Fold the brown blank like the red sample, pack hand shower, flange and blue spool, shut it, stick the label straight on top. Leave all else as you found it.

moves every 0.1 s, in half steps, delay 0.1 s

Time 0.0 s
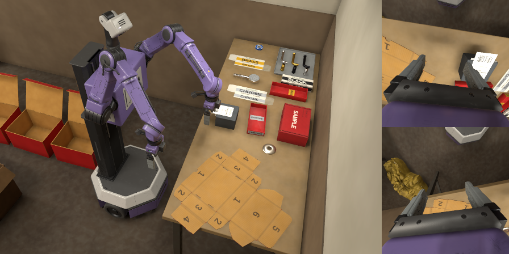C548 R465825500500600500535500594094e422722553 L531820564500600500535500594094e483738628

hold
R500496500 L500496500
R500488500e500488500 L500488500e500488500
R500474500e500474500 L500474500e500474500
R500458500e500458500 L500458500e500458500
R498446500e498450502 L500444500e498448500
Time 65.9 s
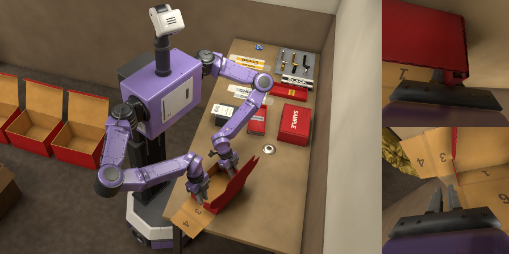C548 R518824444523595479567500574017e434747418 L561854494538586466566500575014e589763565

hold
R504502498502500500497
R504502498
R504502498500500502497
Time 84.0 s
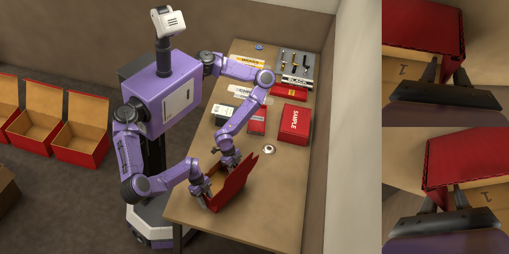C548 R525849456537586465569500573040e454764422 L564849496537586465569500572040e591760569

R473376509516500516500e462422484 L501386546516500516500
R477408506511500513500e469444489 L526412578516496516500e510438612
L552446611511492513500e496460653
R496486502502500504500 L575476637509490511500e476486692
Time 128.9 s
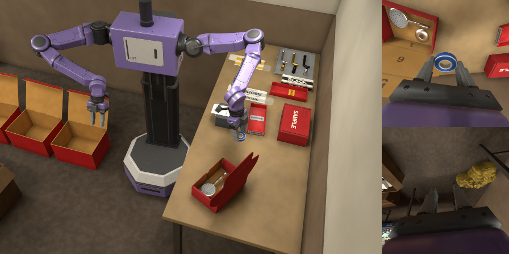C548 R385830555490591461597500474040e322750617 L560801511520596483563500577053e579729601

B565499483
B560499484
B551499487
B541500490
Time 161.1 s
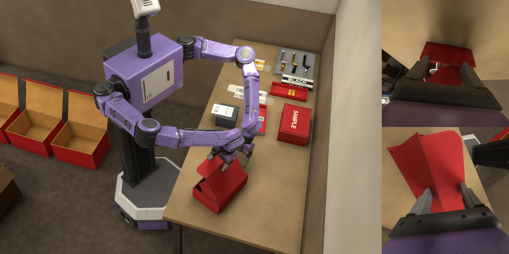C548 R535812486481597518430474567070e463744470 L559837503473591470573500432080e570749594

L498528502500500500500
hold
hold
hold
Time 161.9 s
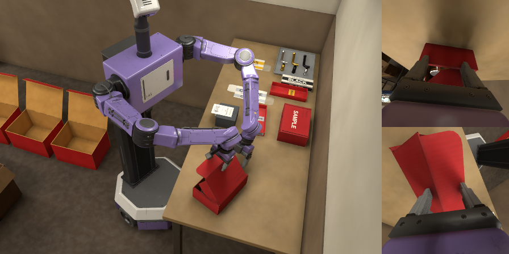C548 R535814486488599510428484567070e460743468 L559839503472590468573499431079e570751594

R504546496464498460500
R508548495470498465500
R513548491477498474500
R515548488484500480500
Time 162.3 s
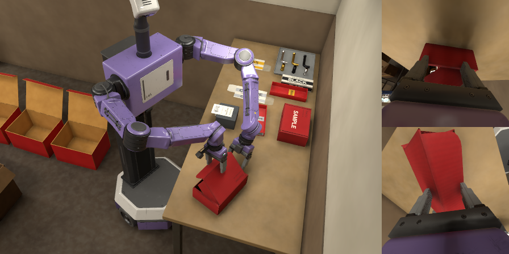C548 R534822486512599488427517566070e454742463 L559839503472591468573499431079e570752594

R513544487486500485500
R509540491486500485500e502520500
R503538494484500486500
R502536498489500487500
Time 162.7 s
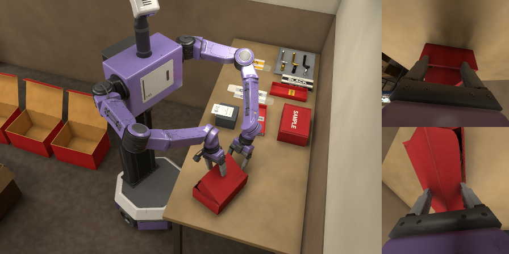C548 R536829485523595479429531564071e454744463 L559839503472591468573499431079e570752594

R496530500502500504500
R494526503520500522500
R492522505532502537500
R494522505539502542500e520530514
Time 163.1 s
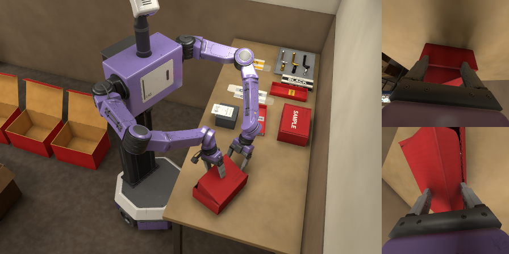C548 R535833486524594478430533563071e454746463 L559839503472591468573499431079e570751594

R496522502539500542500e526540519
R500524500536500536500
R502524500527500527500
R502522500518500518500
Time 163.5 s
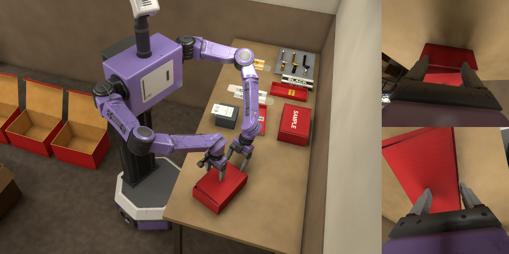C548 R534836486502600498426503567070e458751466 L559839503472591468573499431079e570752594

R502516500
hold
hold
hold
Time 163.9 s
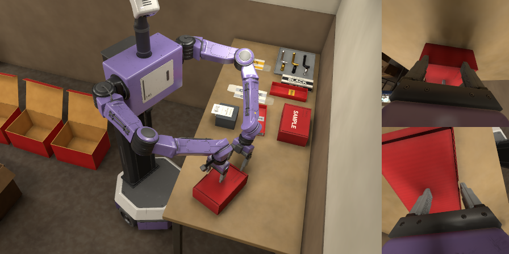C548 R534838487495600505426493567070e460754468 L558839503472591468573499431079e570752594

R501482486495500494500 L502500502506498499500
R497462470489500489500 L506476503506496499500
R489442433489500489500 L526448517504496498500e509468529
R480436406 L547428531495500490500e512462559
R474434384e446476465 L568436539478508466500e514464581
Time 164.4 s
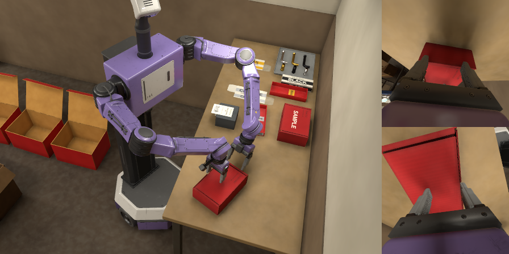C548 R534834482499600500426499567070e457750465 L560837503472591470574500432080e570749595

R474440386e453484473 L580456532462518442500e511468589
R481460417 L585474523452524425500e506476596
R491480457 L584478515446526421500e502494594
L578476512440524428500e499530603
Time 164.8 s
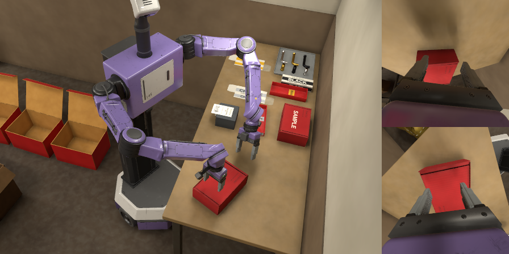C548 R529823464500600500426500567070e448746460 L573828509494589455564469430080e572743610

Re502498500 L573472510435524434500e488574614
L566474513438522446500e479596607
L556478514449518457500
L543482512460512466500
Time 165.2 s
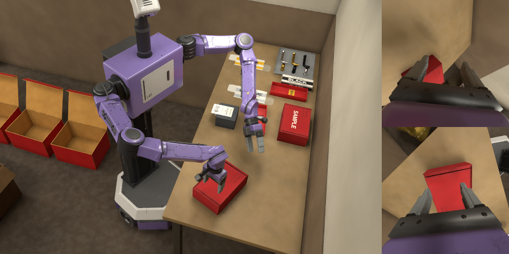C548 R529823462500600500426500567070e448746460 L585823510517565426534425443080e571752627

L533486507467510471500
L529488507469510475500
L529488509471510477500
R500500500 L525492511480506484500
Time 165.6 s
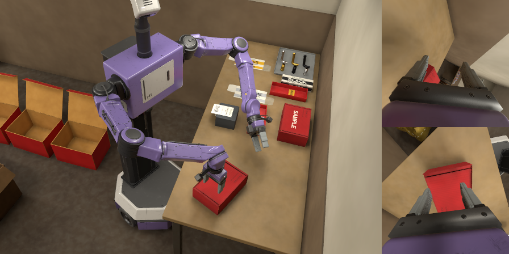C548 R529823462500600500426500567070e448746460 L591820512520544412515410459080e567764636

hold
hold
hold
hold
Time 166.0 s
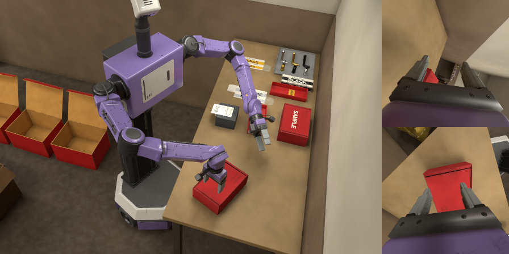C548 R529823462500600500426500567070e448746460 L594819513521535408508406466080e563771640

hold
hold
L500502500
hold
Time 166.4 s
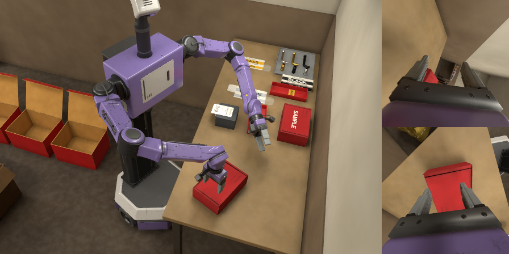C548 R529823462500600500426500567070e448746460 L594819513521534408508406466080e563772640

hold
hold
hold
hold
B500500503
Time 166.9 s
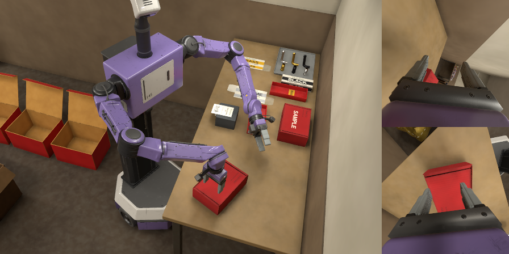C548 R529823462500600500426500567070e448746460 L594820513521534409508406466080e563772640

B500500509
B500500517
B500500524
B500500531
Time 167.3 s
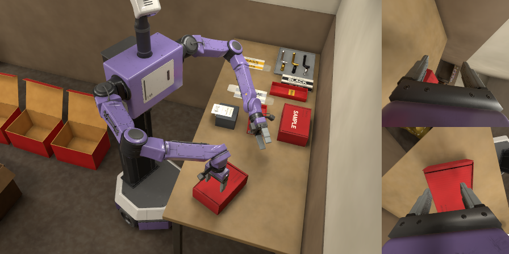C548 R533823464500600500424500565070e451746460 L596819517524535409509406467080e561772642

R502500502 L500500504 B500500537
B500500543
B500500548
R500500502 L500500502500498500500 B500500554
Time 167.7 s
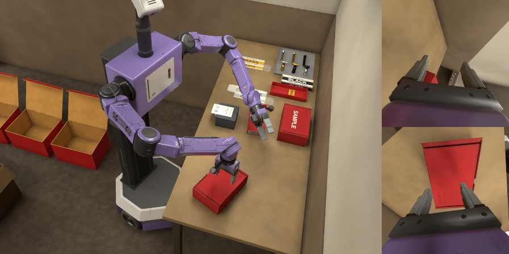C548 R545823475500600500418500557070e463746461 L602820534533535412512406468080e555772654

B500500560
B500500565
R500498502 B500500570
R500498502 L500500502 B500500574
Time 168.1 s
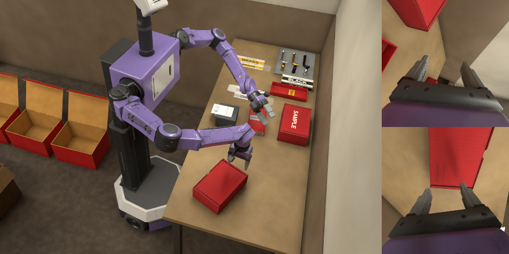C548 R562823493500600500409500542070e482746466 L608820562548535420518406470080e541772671

B500500578
B500500581
R500500502500498500500 B500500584
B500500587
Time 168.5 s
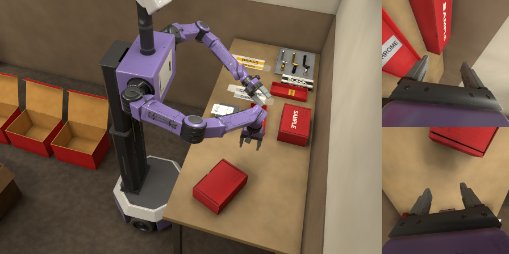C548 R578823521500600500402500521070e506746477 L608820598565535432524406475080e520772689

B500500589
B500500590
B500500591
L498498500 B500500592
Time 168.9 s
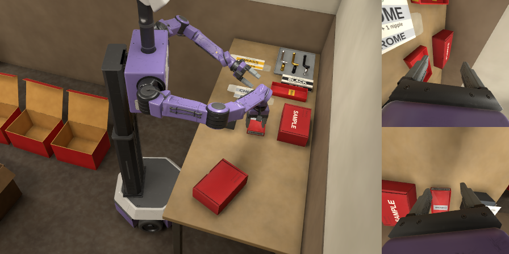C548 R589823556500600500400500495070e530746495 L599820638580535450530406482080e491772704

B500500593
B500500592
B500500591
B500500590
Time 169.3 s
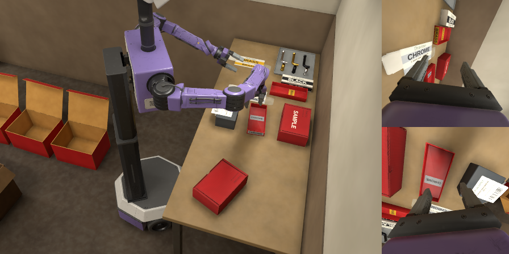C548 R590823594500600500405500470070e549746520 L579820676590535472533406490080e457772712

B500500588
B500500585
B500500581
B500500578
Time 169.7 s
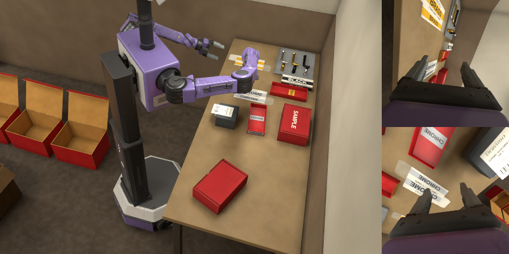C548 R582823629500600500415500448070e560746547 L551820706594535495535406498080e425772711

B500500575
L502500500 B500500571
R500500498 B500500566
B500500560
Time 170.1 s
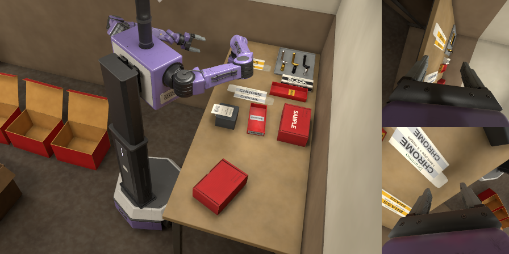C548 R569823656500600500428500431070e565746573 L523820725593535514534406506080e397772704

L502498498 B500500555
R502500498 B500500549
B500500544
B500500537
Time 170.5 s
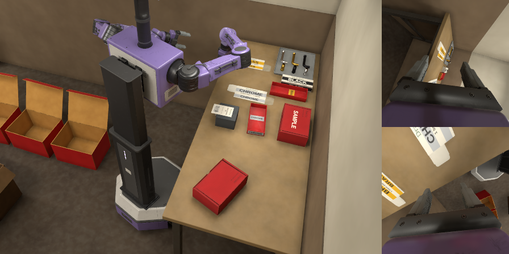C548 R557823674500600500439500421070e565746592 L501820735590535528533406511080e379772695

L502500500 B500500531
R502498498 B500500524
B500500518
R504500498500502500500 L504500498 B500500511
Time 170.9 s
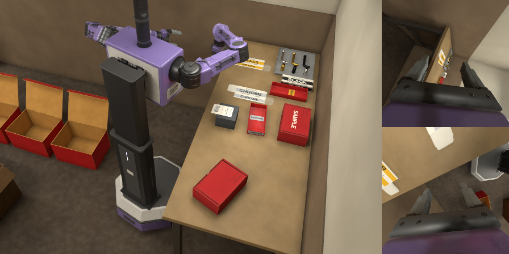C548 R549823683500600500446500416070e563746603 L488820739587535535532406513080e369772689

R502500498 B499500505
B494500501
B485500500
B473500500
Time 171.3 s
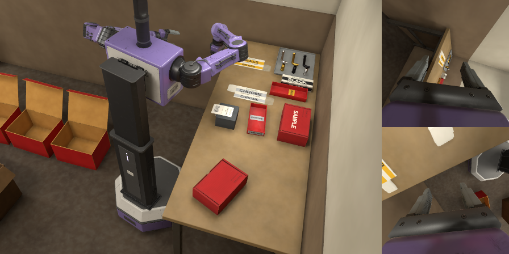C548 R547823684500600500446500416070e563746604 L486820739586535537532406514080e366773687

R495496494502500500500 B462500500
R495494492 B452500500
B444500501
B438500501
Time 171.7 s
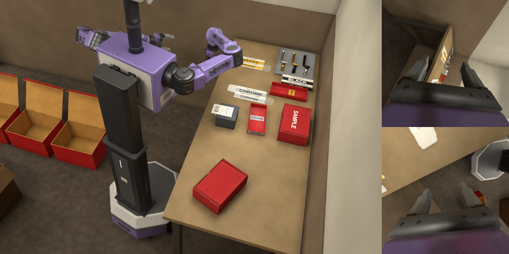C548 R538823670500600500446500416070e555746593 L477820726586535537532406514080e358773675

B433500502
B429500501
B427500502
B427500501
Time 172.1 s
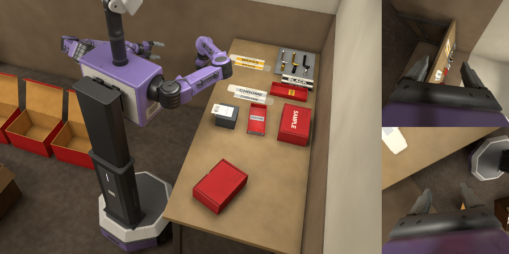C548 R522823648500600500446500416070e540746571 L461820703586535537532406514080e343773653

B428500502
L500500502500502500500 B432500501
B437500501
B444500501
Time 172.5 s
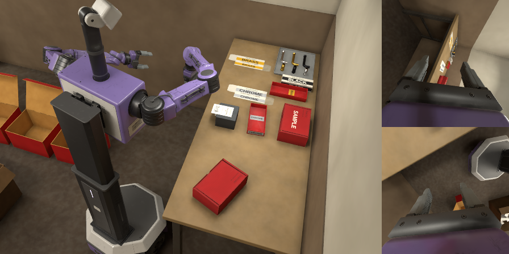C548 R506822624500600500447501415070e524746547 L444819679586534537532406514080e327772629

L502502502 B452500501
B462500501
B472500501
B483500501
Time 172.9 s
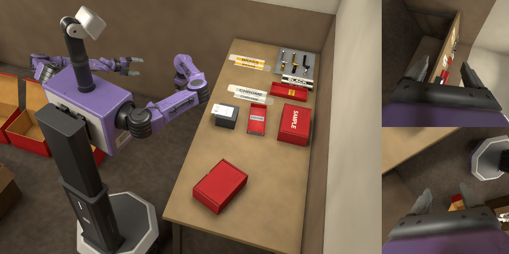C548 R495822609500600501447501415070e513746531 L433819664586534537531406514080e315772612

B493500499
B499500491
B501500479
L504502500 B501500465
